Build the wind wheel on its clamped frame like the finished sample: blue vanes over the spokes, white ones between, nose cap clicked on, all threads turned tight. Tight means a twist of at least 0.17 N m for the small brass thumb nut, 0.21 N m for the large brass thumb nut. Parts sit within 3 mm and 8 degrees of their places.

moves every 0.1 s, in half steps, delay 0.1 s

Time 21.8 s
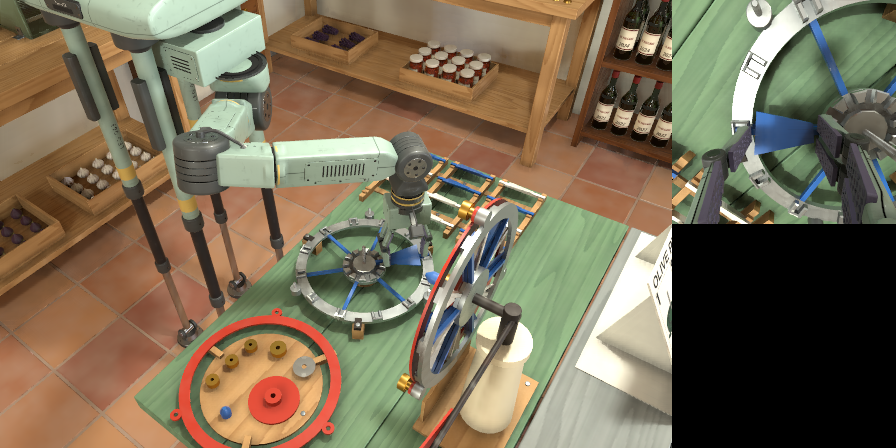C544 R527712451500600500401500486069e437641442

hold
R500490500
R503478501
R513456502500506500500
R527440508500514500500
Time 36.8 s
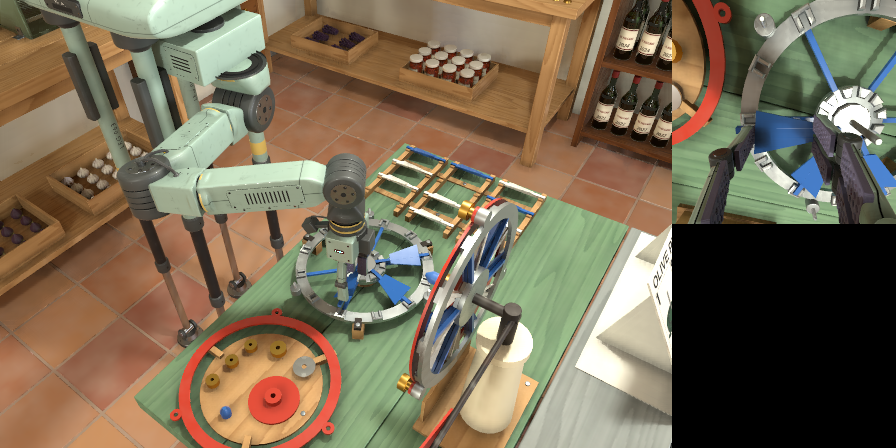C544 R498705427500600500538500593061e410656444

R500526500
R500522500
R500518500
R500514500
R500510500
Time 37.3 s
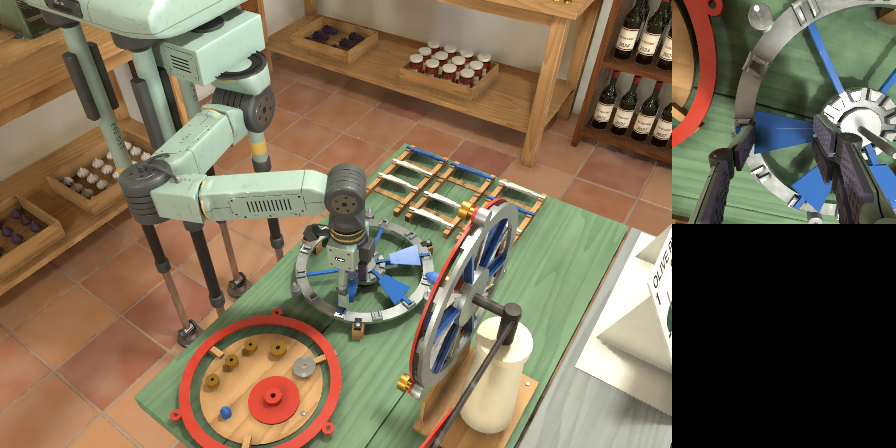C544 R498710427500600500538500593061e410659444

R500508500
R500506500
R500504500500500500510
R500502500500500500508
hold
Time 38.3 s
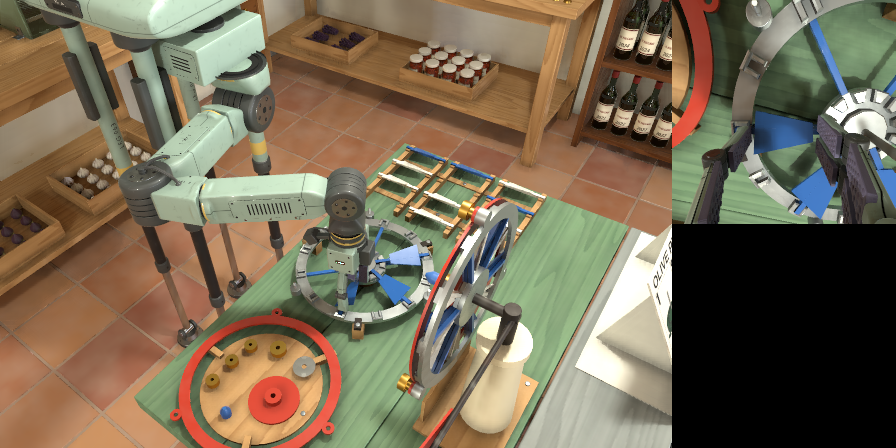C544 R498711427500600500537500593069e409659444

R504450503500502500500
R512430510500506500500
R534420525500518500500
R557428540500532500500
R586448559500548500500
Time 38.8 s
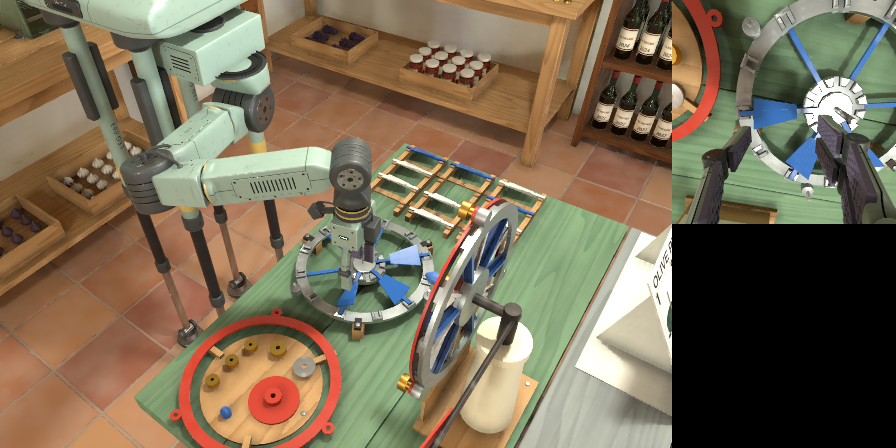C544 R502696430500600500545500589069e412652444

R598476570500556500500
R607492577500560500503
R608498576500560500500
R610500579502562499500
R608502576501562497500
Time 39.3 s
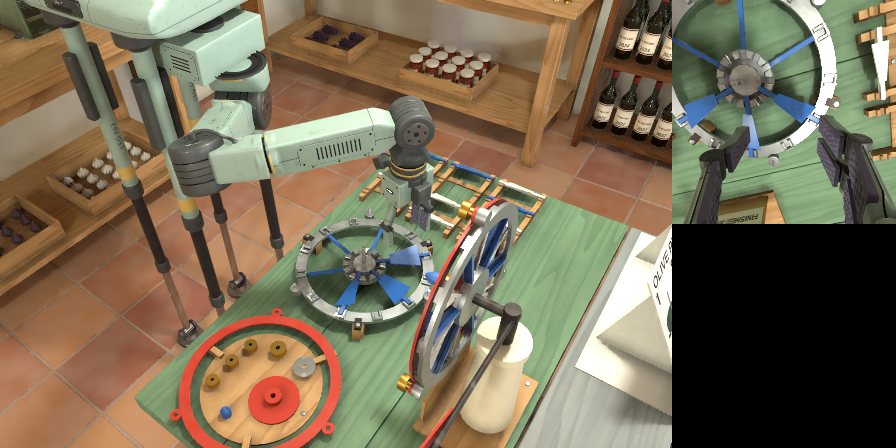C544 R531691450499600500586501552072e442641442

R609502578501562497500
R608500576499562498500
R609500578499562498500
R609500578499562498500
R607502574501562497500
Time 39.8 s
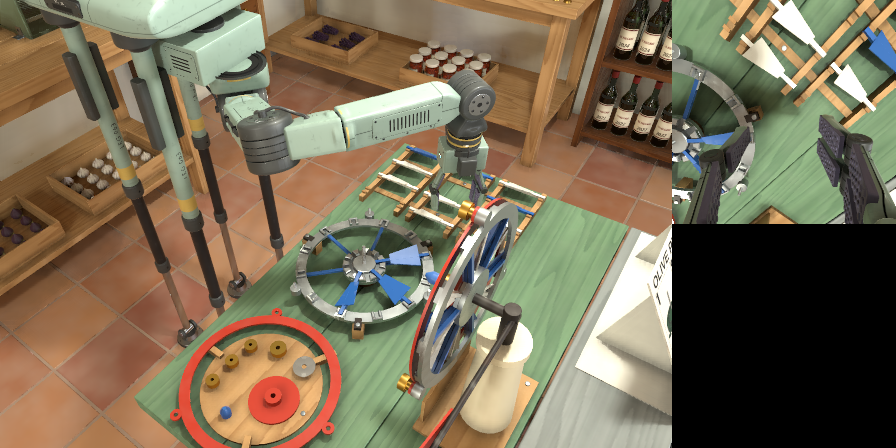C544 R556691468499600500600501504072e466636447

R608508576501562497500
R607526574501560497500
R605546573499558498500
R590566563499552498500
R571572548499540498500
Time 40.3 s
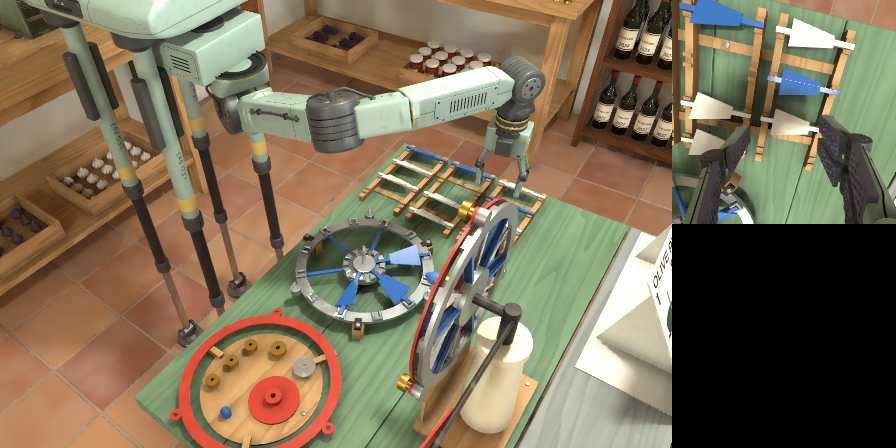C544 R586700489499600500586501449072e499639465

R541556526499524498500
R519532510501512497500
R505514502
hold
hold
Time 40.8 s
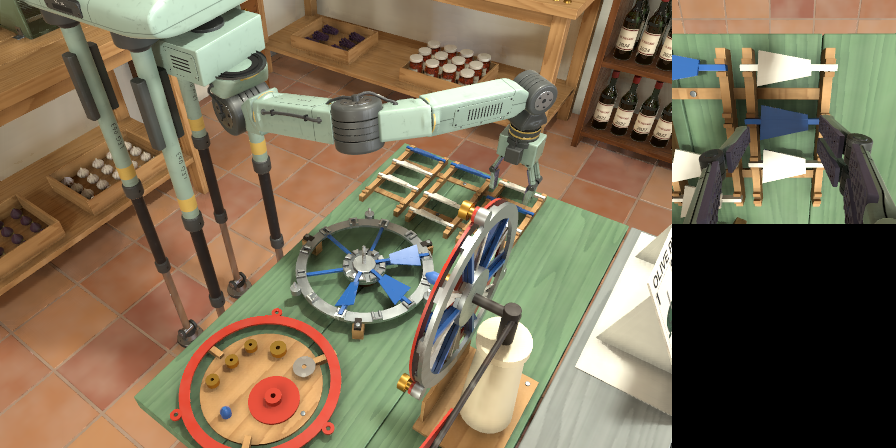C544 R591708493500600500579501439072e505644468

hold
R499512498
R499522498
R499532498
R499530498
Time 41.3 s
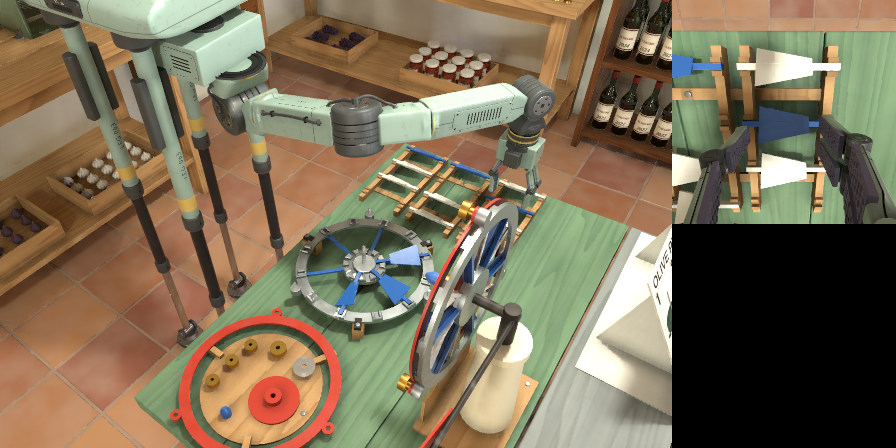C544 R591711493500600500580500439072e504645468

R499526498
R500518500
R500510500499500498500
R500506500499500498482
R500502500
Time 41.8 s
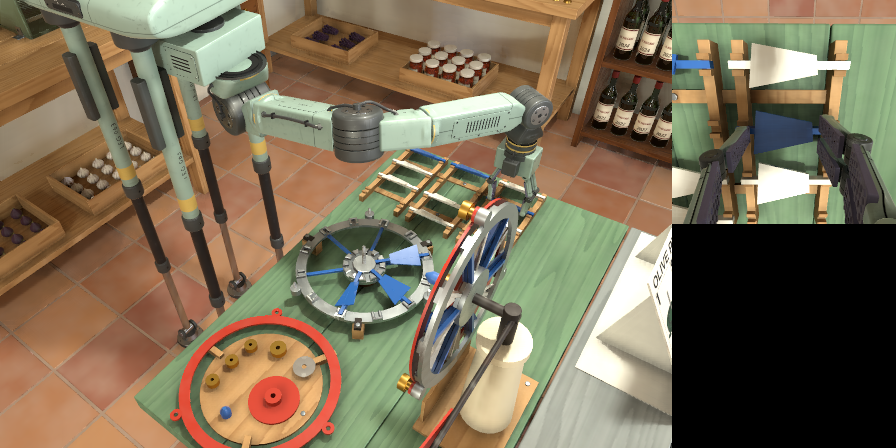C544 R591716493500600500580500440072e504647467

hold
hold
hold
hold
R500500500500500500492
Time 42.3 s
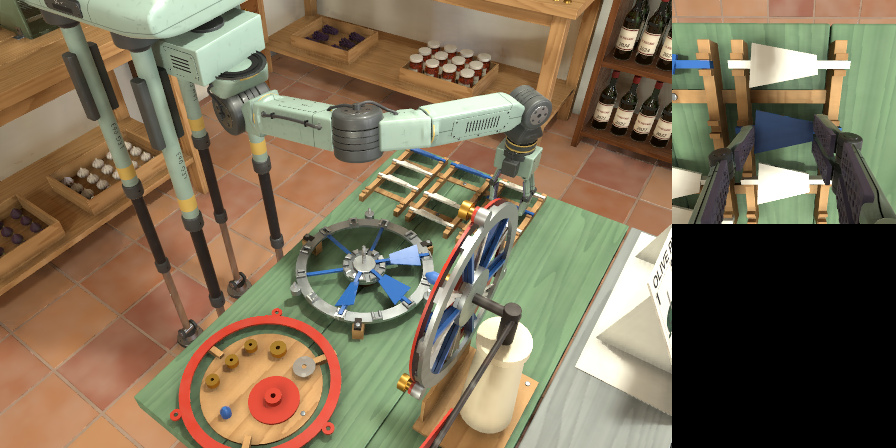C544 R591716493500600500580500439061e504647467

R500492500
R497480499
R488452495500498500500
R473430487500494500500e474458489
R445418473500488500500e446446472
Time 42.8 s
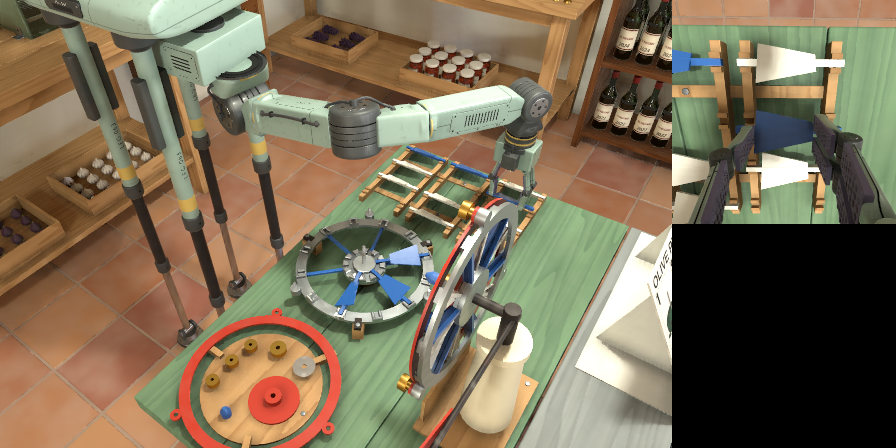C544 R589707492501600500581499441062e501643466

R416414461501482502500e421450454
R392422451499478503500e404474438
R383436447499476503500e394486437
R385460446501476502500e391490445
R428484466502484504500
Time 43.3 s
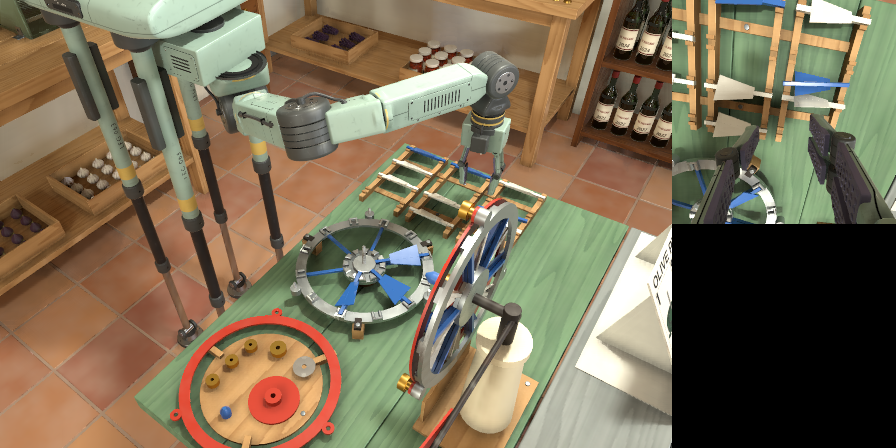C544 R563689480502600499590498457053e477634452

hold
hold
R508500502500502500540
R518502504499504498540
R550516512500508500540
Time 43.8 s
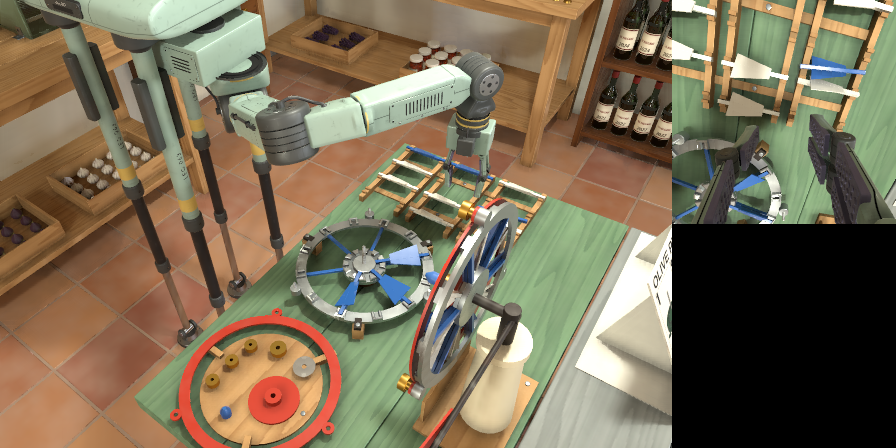C544 R560689478501600500591499459054e474634451

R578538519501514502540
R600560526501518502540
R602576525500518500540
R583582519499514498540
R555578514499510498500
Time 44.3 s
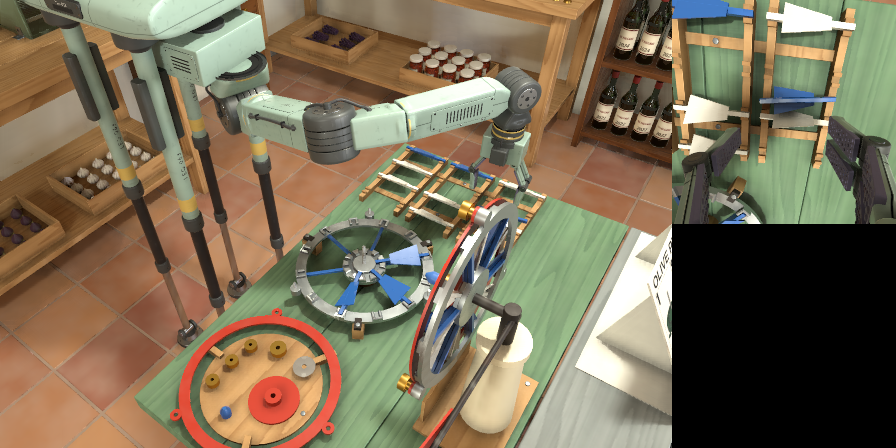C544 R583704484499600500585501447098e496644461

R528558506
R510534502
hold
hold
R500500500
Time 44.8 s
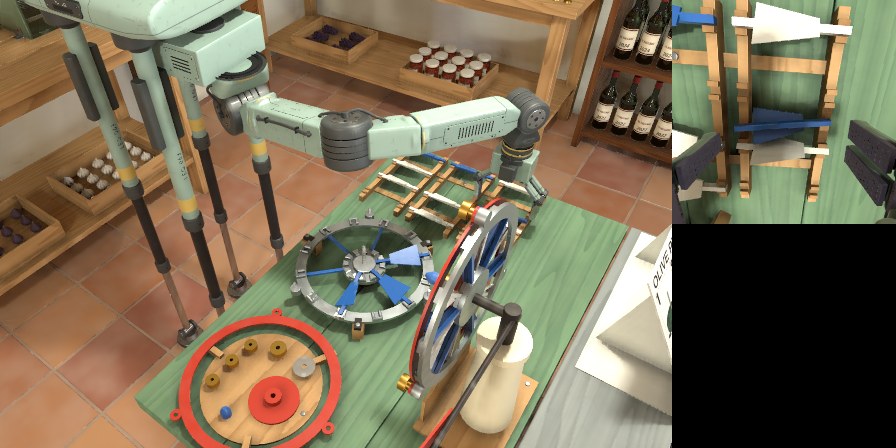C544 R587712485500600500584500445120e499648462

hold
R500502500
R498514501
R496526502
R498530501
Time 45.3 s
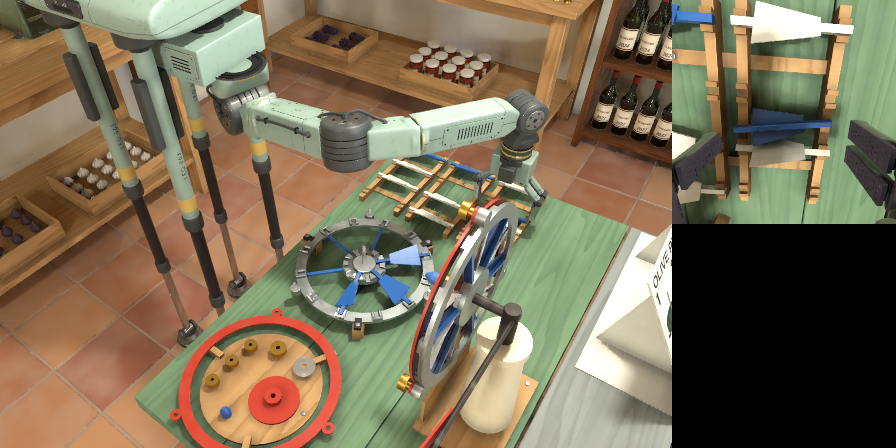C544 R586715485500600500584500445120e499649461

R499528498
R500522500
R500516500
R500510500
R500508500
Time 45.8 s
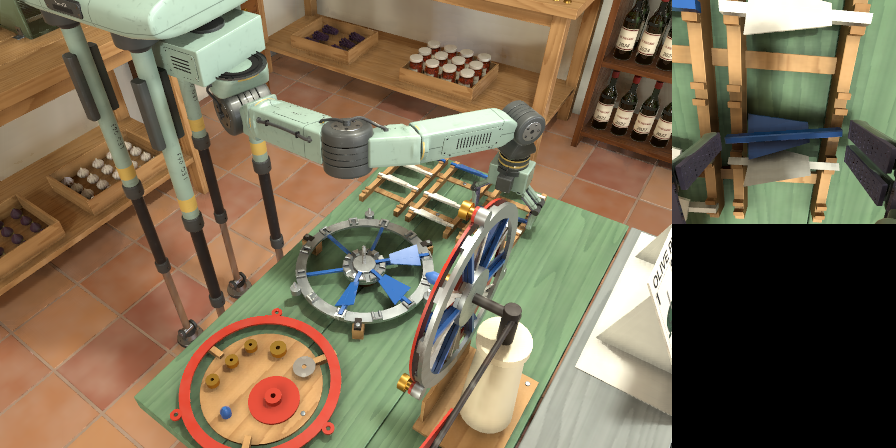C544 R586720485500600500584500445120e499652461

R500506500
R500504500
hold
R500500500500500500486
hold
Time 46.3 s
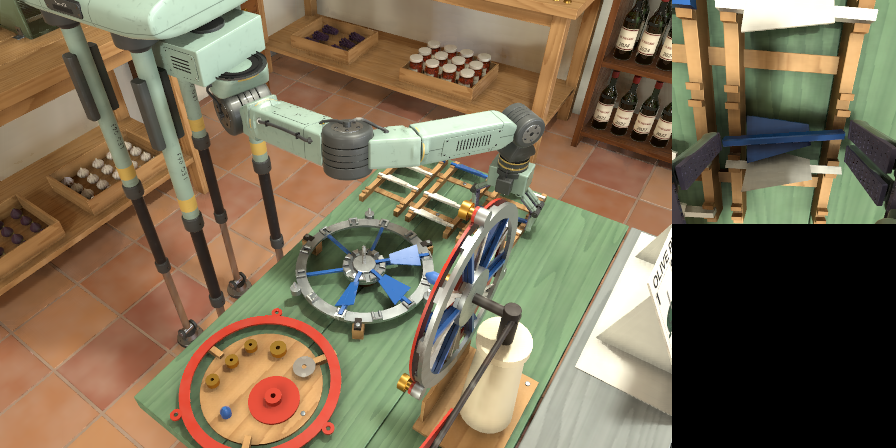C544 R586721485500600500584500445119e499652461

hold
hold
hold
R500500500500500500491
hold
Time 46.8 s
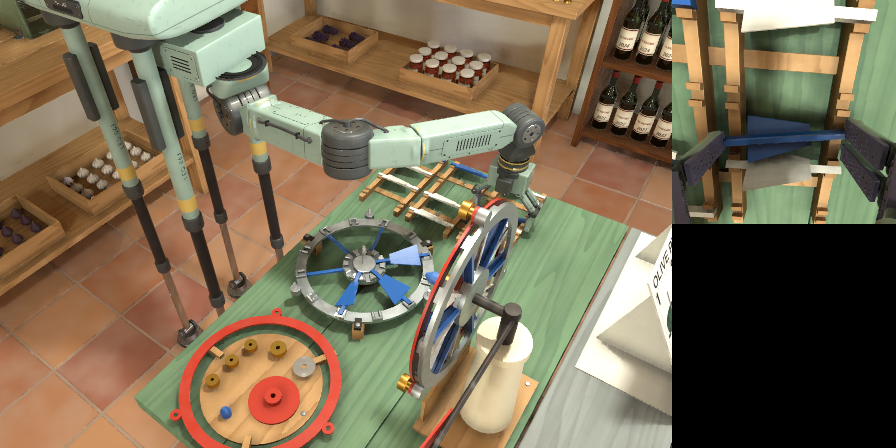C544 R586721485500600500584500445114e499652461

R500496500
R500488500
R501472502
R503462505500502500500
R510466515500508500500
